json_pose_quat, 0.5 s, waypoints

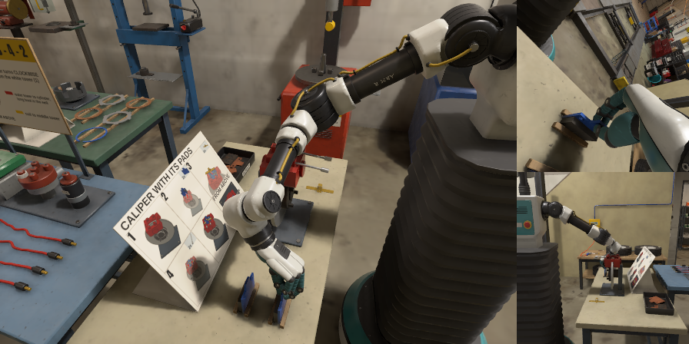R 340 -501 842, 29 -4 -96, 12 99 0, 0, tips 15 38 124, 24 54 125, 7 53 125, -9 40 60, -21 40 54. Base. Camera 735 -457 1490, -78 -18 -60, -20 98 -4
{"arm": {"position": [0.340, -0.501, 0.842], "rotation": [0.146, 0.061, 0.987, -0.009], "gripper": 0.000, "thumb": [0.015, 0.038, 0.124], "index": [0.024, 0.054, 0.125], "middle": [0.007, 0.053, 0.125], "ring": [-0.009, 0.040, 0.060], "little": [-0.021, 0.040, 0.054]}, "base": [0.000, 0.000, 0.000]}

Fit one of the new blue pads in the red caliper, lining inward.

{"arm": {"position": [0.342, -0.503, 0.895], "thumb": [0.016, 0.051, 0.120], "index": [0.022, 0.048, 0.123], "middle": [0.006, 0.048, 0.122], "ring": [-0.010, 0.041, 0.057], "little": [-0.021, 0.041, 0.052]}}
